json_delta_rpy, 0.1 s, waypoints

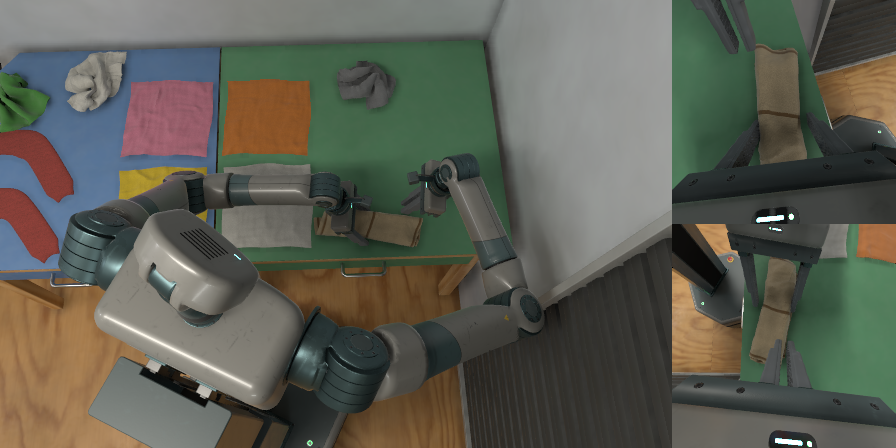R 567 -194 922, -12 32 -94, 94 35 0, 10. L 497 -106 841, 15 -38 -91, -94 -35 0, 84. Base. Camera -28 -256 2357, 31 14 -94, 42 -91 1

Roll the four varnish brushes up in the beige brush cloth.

{"right": {"position": {"x": -0.7, "y": 0.4, "z": 0.5}, "rotation": {"roll": 0.0, "pitch": 0.3, "yaw": 0.1}}, "left": {"position": {"x": -3.2, "y": -0.8, "z": 0.0}, "rotation": {"roll": -0.4, "pitch": 0.3, "yaw": -0.1}, "grip": 0.63}, "base": {"forward": -0.2, "left": 0.8, "turn_left": -0.1}}
